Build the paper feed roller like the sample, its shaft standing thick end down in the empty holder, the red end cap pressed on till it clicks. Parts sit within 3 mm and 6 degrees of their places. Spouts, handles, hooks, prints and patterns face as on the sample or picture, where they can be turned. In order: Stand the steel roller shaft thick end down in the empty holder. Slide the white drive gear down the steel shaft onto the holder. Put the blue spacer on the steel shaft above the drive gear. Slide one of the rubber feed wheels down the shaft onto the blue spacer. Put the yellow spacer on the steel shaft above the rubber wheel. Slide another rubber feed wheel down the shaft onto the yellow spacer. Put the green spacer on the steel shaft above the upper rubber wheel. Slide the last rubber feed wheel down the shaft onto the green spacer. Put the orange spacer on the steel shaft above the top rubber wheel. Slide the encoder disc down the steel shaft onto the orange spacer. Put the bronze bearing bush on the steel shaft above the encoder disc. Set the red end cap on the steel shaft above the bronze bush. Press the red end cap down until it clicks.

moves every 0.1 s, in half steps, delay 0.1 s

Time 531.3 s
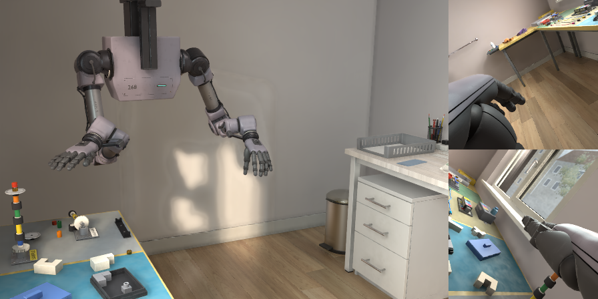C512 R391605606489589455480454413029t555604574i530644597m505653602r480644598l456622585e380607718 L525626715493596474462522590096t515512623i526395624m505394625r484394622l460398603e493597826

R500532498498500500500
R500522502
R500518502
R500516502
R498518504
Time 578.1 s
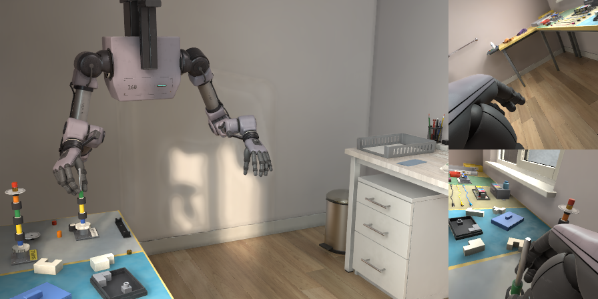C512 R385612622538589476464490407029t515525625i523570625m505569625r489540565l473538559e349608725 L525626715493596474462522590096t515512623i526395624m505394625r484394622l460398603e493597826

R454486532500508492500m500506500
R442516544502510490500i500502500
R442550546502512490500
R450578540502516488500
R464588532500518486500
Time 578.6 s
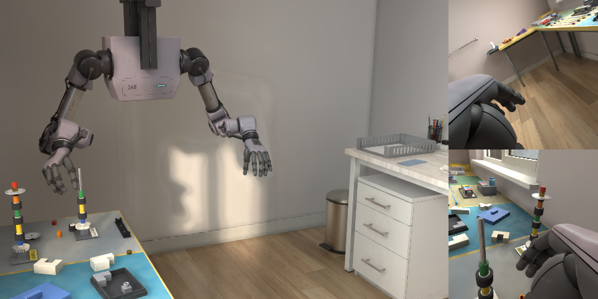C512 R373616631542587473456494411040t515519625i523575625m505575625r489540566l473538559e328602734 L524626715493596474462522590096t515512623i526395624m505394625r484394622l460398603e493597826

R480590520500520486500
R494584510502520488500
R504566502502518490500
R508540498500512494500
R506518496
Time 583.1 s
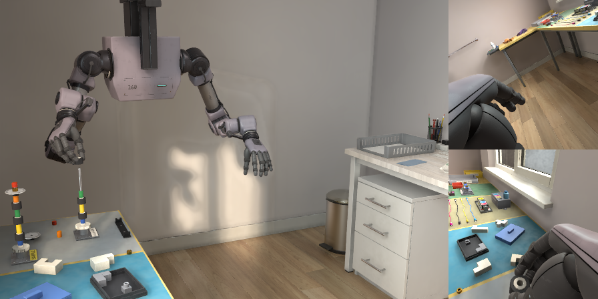C512 R387588621547586479463498407019t515530624i522565625m505564626r488543556l472540551e343601709 L525626715493596474462522590096t515512623i526395624m505394625r484394622l460398603e493597826

hold
R500502500498500502500
R500504502496500506500
R500510502496500506500
R500512502496500504500
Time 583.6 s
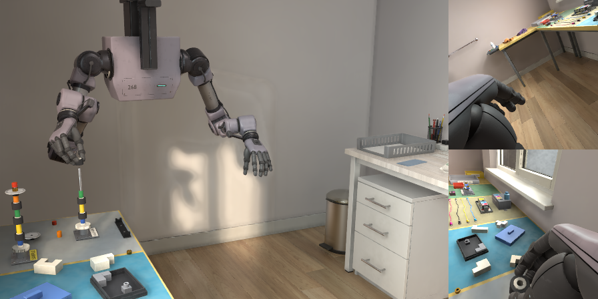C512 R387589621544587478463495407019t515530624i522565625m505564626r488543556l472540551e346603710 L525626715493596474462522590096t515512623i526395624m505394625r484394622l460398603e493597826

R498514500
R498514500
R500512500
R500510500
R500508500
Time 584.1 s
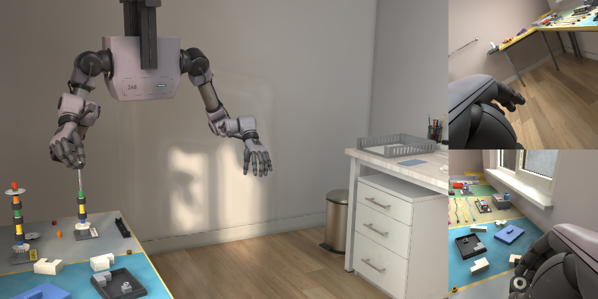C512 R386592621544587477463494407019t515530624i522565625m505564626r488543556l472540551e346604713 L525626715493596474462522590096t515512623i526395624m505394625r484394622l460398603e493597826

hold
Rt499511497m500493497
hold
Rt499514496i500493499m500492497
R500510502t501523492i499489497m500487495r500499501l500500501
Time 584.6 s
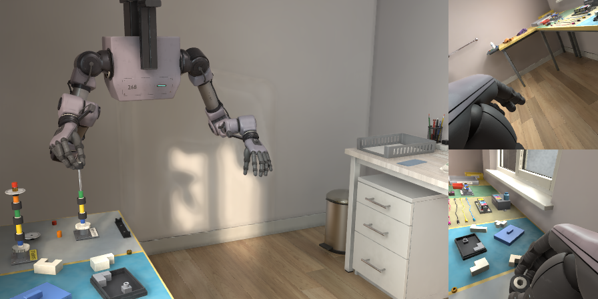C512 R386592621544587476463493407019t515530624i522565625m505564625r488543556l472540551e346604713 L525626715493596474462522590096t515512623i526395624m505394625r484394622l460398603e493597826

R502514504t502529488i499486495m500484493
R502516504t502530488i499486495
R500518504
Rr500501499l500500499
hold
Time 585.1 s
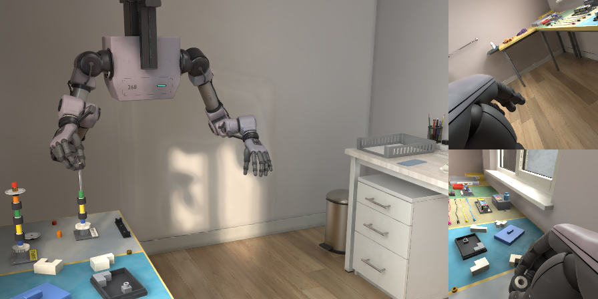C512 R386593621544587476463493407017t515532624i522564625m505563625r488542556l472540552e346604714 L525626715493596474462522590096t515512623i526395624m505394625r484394622l460398603e493597826

hold
R502510502t501522492i499489497m500488495
R500506502t500508498i500496499m500496498
R500504500t500499500i500501500m500501500
R498502500
Ri500501500
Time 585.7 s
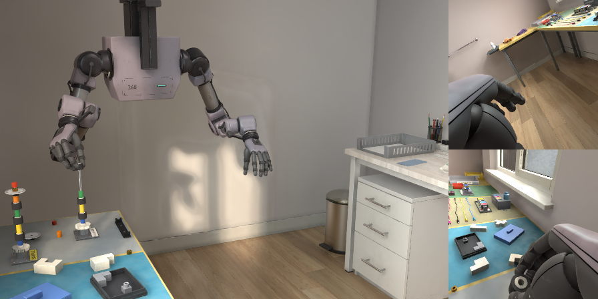C512 R386593621544587476463493407021t515530624i522566625m505565625r488543556l472540551e345604714 L525626715493596474462522590096t515512623i526395624m505394625r484394622l460398603e493597826

R500500500
R502490500502498502500t500499500i500502500m500502500
R500478500502494504500t500493500i501506500m500507500r500499502l500499502
R500468498504486508500t500488499i501510500m500511499r500499505l501498505
R500466496506476514500t500487500i501512501m500511500r500499505l501498506
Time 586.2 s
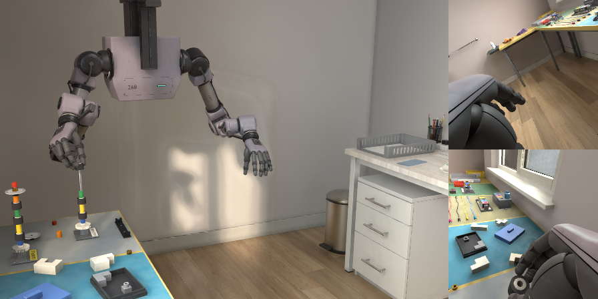C512 R386590621543588479466494406029t515526624i523570625m505570625r488543557l472540552e344602709 L525626715493596474462522590096t515512623i526395624m505394625r484394622l460398603e493597826

R502470494508472516500t500489500i501512500m500510500r500499505l500498505
R502476496508470518500t500490500i501511500m500510500r500499505l500499504 L500500500
R502482498506470518500t500490500i501511500m500510500r500499504
R502488498506470518500t500489500i501511500m500511500r500499503
R502490496504470518500t500488500i501511500m500511500r500499502
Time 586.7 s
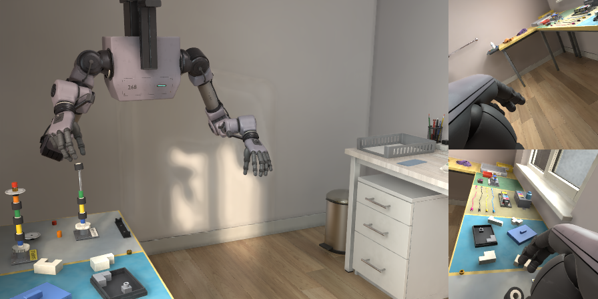C512 R386584621533594493490496401061t515510624i524587625m505585625r489541564l473537559e341596700 L525626715493596474462522590096t515512623i526395624m505394625r484394622l460398603e493597826

R502492496502470520500t500488500i501509500m500511500
R502496498502470518500
R504498500502472516500
R502498500500480512500
R502500500500488508500i500499500
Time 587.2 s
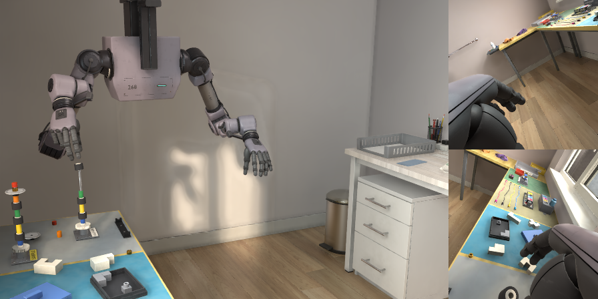C512 R386583620516599503519500402090t515494624i525600625m505599625r489540566l473537559e344593693 L525626715493596474462522590096t515512623i526395624m505394625r484394622l460398603e493597826

R500500500500494504500
hold
R500500498
hold
hold
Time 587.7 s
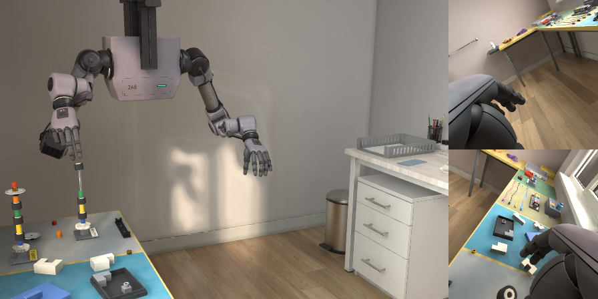C512 R386583620513599503523500403090t515494624i525599625m505599625r489540566l473537559e345593692 L525626715493596474462522590096t515512623i526395624m505394625r484394622l460398603e493597826

Rt516509502i501508498m500504500r500500501l500500501
Rt546537496i502523490m500514498r500499516l500500507
Rt557565478i504533481m500535492r499526548l499509530
Rt537582459i504531479m500544482r494577547l491545543
Rt497576455m500531485r492598516l484580521
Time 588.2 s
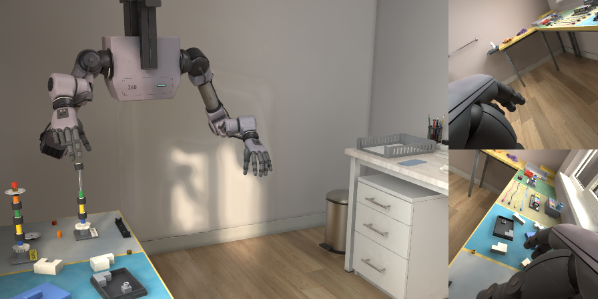C512 R386583620513599503523500403077t561527620i528621616m505616624r489540588l473537570e345593692 L525626715493596474462522590096t515512623i526395624m505394625r484394622l460398603e493597826

Rt480548470m500515489r493574487l485570498
Ri501504495m500509491r497531483l492537485
Ri500503496r499510491l498510492
Rt496502499i500503496r499506493l499506494
R500500500498498500500l499505495
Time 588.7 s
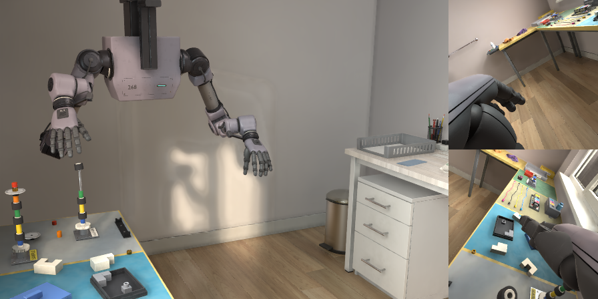C512 R386583620514599503523500403029t558603575i530641599m505652603r480640603l457617590e345593692 L525626715493596474462522590096t515512623i526395624m505394625r484394622l460398603e493597826

R502500498494492500500r500503497
R504504498486486500500
R506508496480480498500
R510514496478476498500
R514518494476474496500
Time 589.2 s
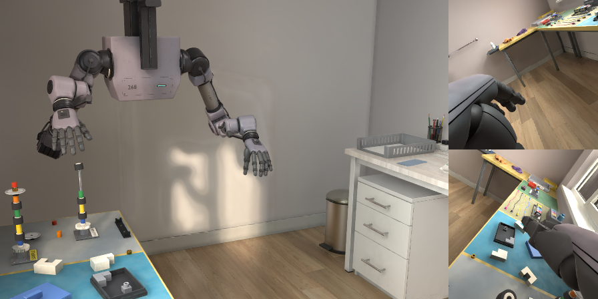C512 R387583619514599496532491406029t556604574i530643597m505653602r480645597l456622585e340593695 L525626715493596474462522590096t515512623i526395624m505394625r484394622l460398603e493597826

R518522494476474494500
R518526496476474494500
R520532496476474492500
R522540496476476492500
R522550496476476490500
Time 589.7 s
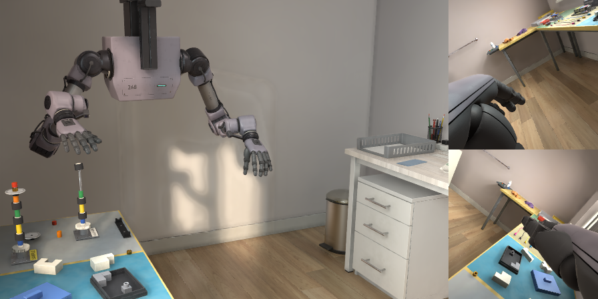C512 R392589617521595478552470420029t556604574i530643597m505653602r480645597l456622585e330594704 L525626715493596474462522590096t515512623i526395624m505394625r484394622l460398603e493597826

R524560498478478490500
R518562498484484492500
R512558500490490494500
R506550500494494496500
R502540500
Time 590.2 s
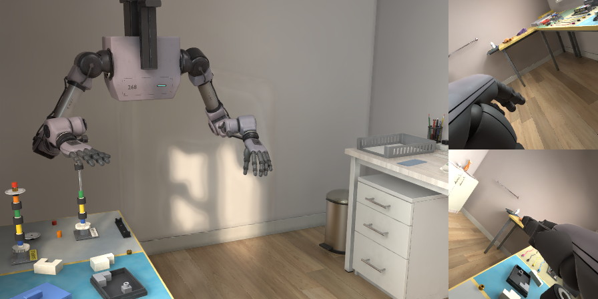C512 R397605616533589467562454437029t556604574i530643597m505653602r480645597l456622585e330599716 L525626715493596474462522590096t515512623i526395624m505394625r484394622l460398603e493597826

R500528498
R502522500
R500518502
R500518504
R500524506
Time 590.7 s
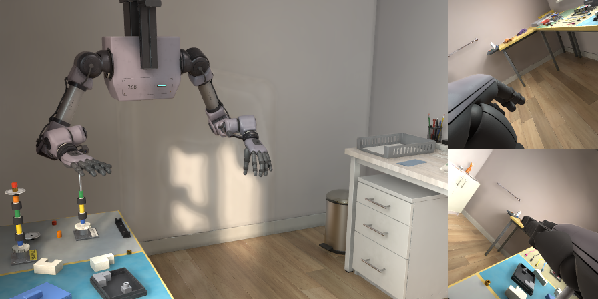C512 R398611616533588467562453438029t556604574i530643597m505653602r480645597l456622585e332600717 L525626715493596474462522590096t515512623i526395624m505394625r484394622l460398603e493597826

R500530508
R500534506
R502534504
R504534502
R502532502
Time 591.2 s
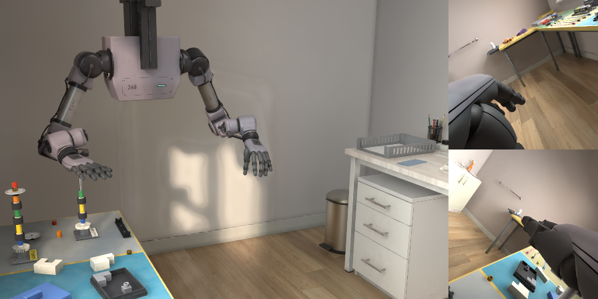C512 R398614616532589467563454437029t556604574i530643597m505653602r480645597l456622585e333601719 L525626715493596474462522590096t515512623i526395624m505394625r484394622l460398603e493597826

R502526504
R500522506
hold
R500522506500500496500
hold
R500520506
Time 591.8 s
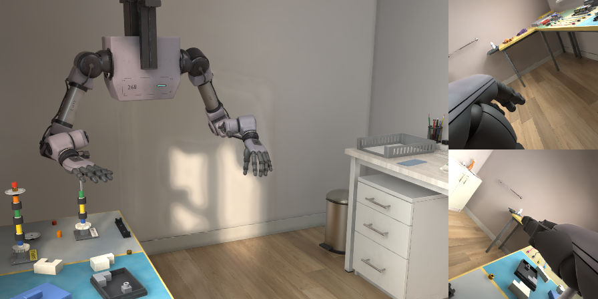C512 R398615616531589466563454438029t556604574i530643597m505653602r480645597l456622585e334602719 L525626715493596474462522590096t515512623i526395624m505394625r484394622l460398603e493597826

R500506504
R498488502502502496500
R494458500506510500500
R488430498510518506500
R484426500514524510500
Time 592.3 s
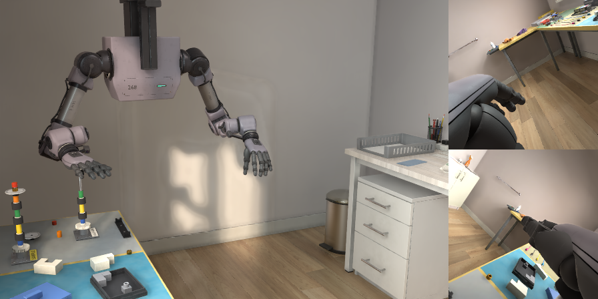C512 R397610617529590468561457433029t556604574i530643597m505653602r480645597l456622585e334601717 L525626715493596474462522590096t515512623i526395624m505394625r484394622l460398603e493598826

R480440504516528514500
R482450506520530514500
R482456506520530512500
R482458506522532512500
R482462508522532512500
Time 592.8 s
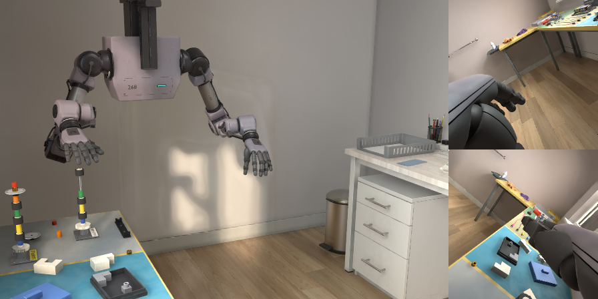C512 R391595618512597478544475414029t556604574i530643597m505654602r480645597l456622585e342601709 L525626715493596474462522590096t515512623i526395624m505394625r484394622l460398603e493597826

R486466508522530510500
R488470508520526508500
R490478508516518506500
R494486506512512504500
R498494504
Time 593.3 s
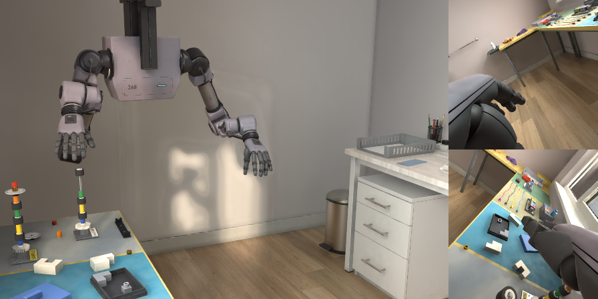C512 R387588621502600495523494403029t556604574i530643597m505654602r480645597l456622585e358599698 L525626715493596474462522590096t515512623i526395624m505394625r484394622l460398603e493597826

R500498502502502502500
hold
hold
hold
Rt510493504i499496505m500498502r500498502
Rt523468520i498486514m500487511r502479516l502492507
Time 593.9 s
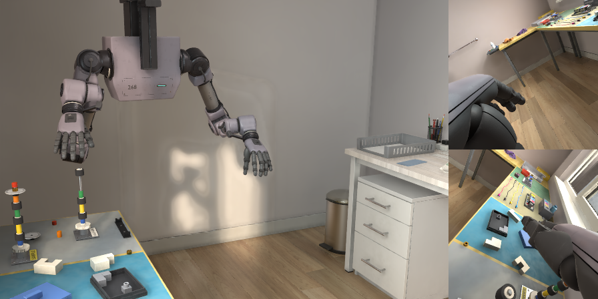C512 R387587621501600496522495403030t556603574i530643597m505653602r480645597l456622585e360599698 L525626715493596474462522590096t515512623i526395624m505394625r484394622l460398603e493597826

Rt514438539i497472523m500473519r507427519l509461519
Rt480415545i497471520m500464518r508402484l516426502
Rt441414530m500470512r506425454l515428469
Ri499488506m500480505r502468454l508457460
Rt470472499m500490502
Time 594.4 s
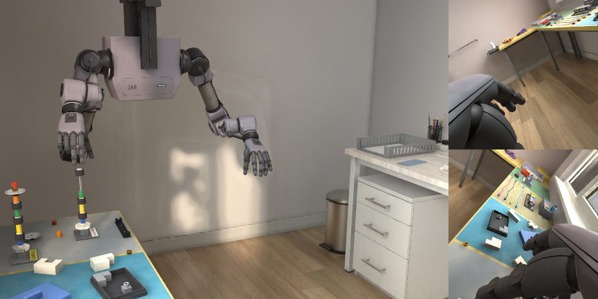C512 R387587621501600496523495403091t537506626i526610623m505613624r489542580l473541578e360599698 L525626715493596474462522590096t515512623i526395624m505394625r484394622l460398603e493597826

Rt488490497r500499493
Rt494501500i500498501m500497500r500500496l500500494
R500500498500502500500t496507501i500497501m500494500
R500500498500504500500t498510501i499494500m500492500
R500502500500506500500t500511500i499491500m500490500r500500499
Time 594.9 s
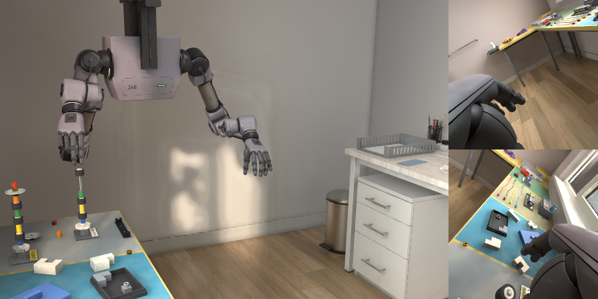C512 R387587621501600495522495402093t515494625i526602625m505603625r489540567l473537560e360599698 L525626715493596474462522590096t515512623i526395624m505394625r484394622l460398603e493597826

R500502500500508500500t500510500i499490500m500489500
R500502500500510500500t500510500i499490500m500489500
R500502500500512500500t500510500i499490500m500489500
R500504500500514500500t500511500i499490500m500489500
R500506500500516500500t500511500i499490500m500489500
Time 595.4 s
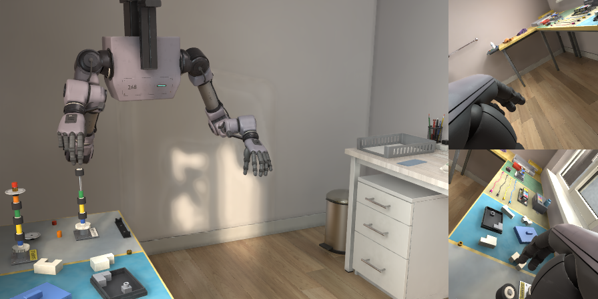C512 R387588621501600495513495401060t515511625i524586626m505586625r489540566l473537559e364600699 L525626715493596474462522590096t515512623i526395624m505394625r484394622l460398603e493597826

R502506500500518500500t500510500i499489500m500489500
R502504498500520500500t500509500i499489500m500489500
R500504498500520500500t500509500i499489500m500489500
R500506500500520502500t500510500i499489500m500489500
R500506500500520502500t500511500i499489500m500489500
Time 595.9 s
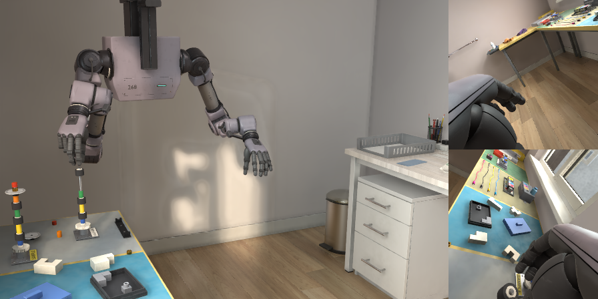C512 R387589621500600495496495400028t515525625i522569626m505568625r489540566l473537559e372600700 L525626715493596474462522590096t515512623i526395624m505394625r484394622l460398603e493597826

R502506500500520500500t500507500i499493500m500495500
R500506500500520500500t500504500i499494500m500495500
R500504500500520500500t500503499i500497499m500498499
R500504498500518500500t501511497i499493498m500494498r500500498l500501499
R502504498500516500500t500501500i500499500m500499500r500501500l500500501
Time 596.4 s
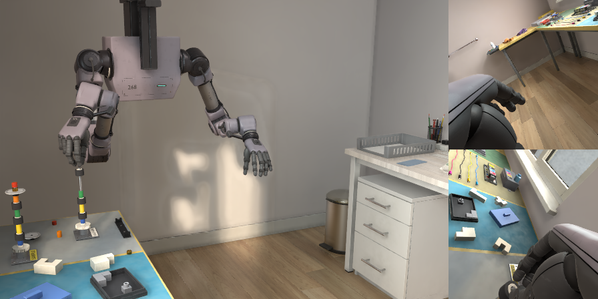C512 R387591621499600496476496403005t515537624i521557625m505558624r489540566l473537559e380600702 L525626715493596474462522590096t515512623i526395624m505394625r484394622l460398603e493597826

R500504500500516500500t500505498i500497499m500498499r500500499l500500499
R500504500500514500500t499496501i500502500m500501501r500500501l500500501
R500504500500512502500
R500502500500510502500i500502501
R500502500500506500500
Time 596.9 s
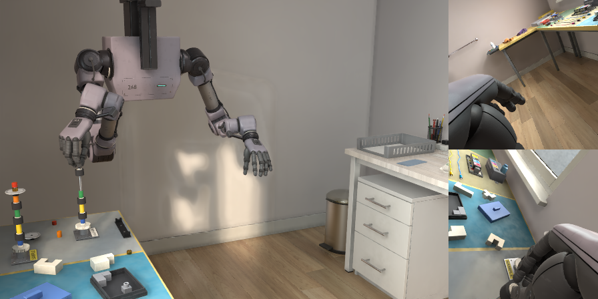C512 R387592621498600496465495406005t515537624i521557625m505557625r489540566l473538560e383600703 L525626715493596474462522590096t515512623i526395624m505394625r484394622l460398603e493597826

R500502500500504500500
hold
hold
hold
hold
R500502500500500496500
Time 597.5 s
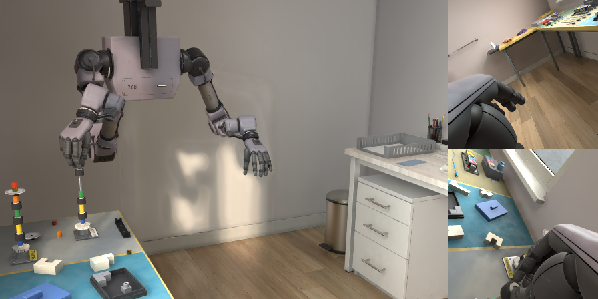C512 R387592621498600496463495407006t515536624i521557625m505557625r489540566l473538560e384600703 L525626715493596474462522590096t515512623i526395624m505394625r484394622l460398603e493597826

R500506500498500494500
R500512500498500494500
R500516502
R500518504
R502522506t500501500
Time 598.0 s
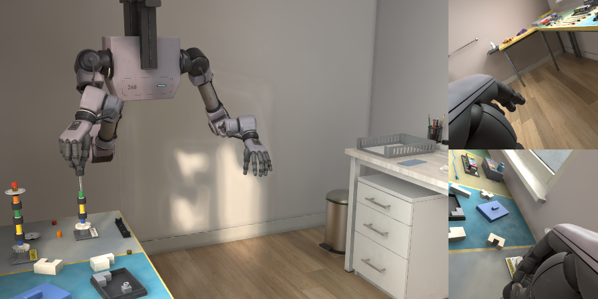C512 R388593620502600494462495407006t515536624i521557625m505556624r489540566l473538560e382601704 L525626715493596474462522590096t515512623i526395624m505394625r484394622l460398603e493597826

R502530506
R502534506m500502502
R500540506t501501500i500501500
R502544506
R502548506m500502502
